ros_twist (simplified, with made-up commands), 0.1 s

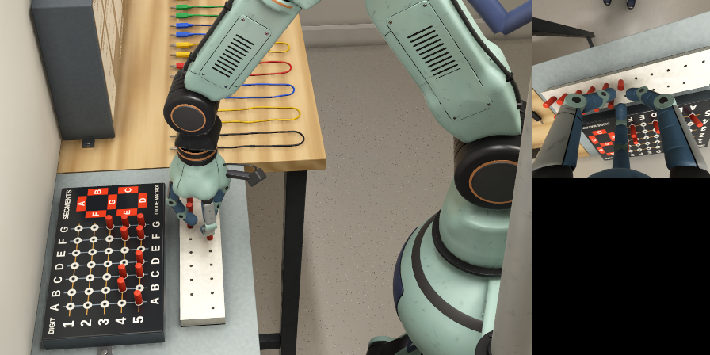R 398 58 66, 0 0 -100, 40 92 0, 18, tips 0 -17 146, 14 8 146, -15 8 146. Base. Camera 57 838 1036, 20 -67 -72, -96 -29 1

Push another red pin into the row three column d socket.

twist: {linear: {x: -0.011, y: 0.007, z: -0.006}, angular: {x: 0.00, y: 0.00, z: 0.00}}
gripper: {position: 0.018}
thumb: {thumb_x: 0.000, thumb_y: 0.000, thumb_z: 0.000}
index: {index_x: 0.000, index_y: 0.000, index_z: 0.000}
middle: {middle_x: 0.000, middle_y: 0.000, middle_z: 0.000}
cmd_vel: {linear: {x: 0.000, y: 0.000}, angular: {z: 0.00}}
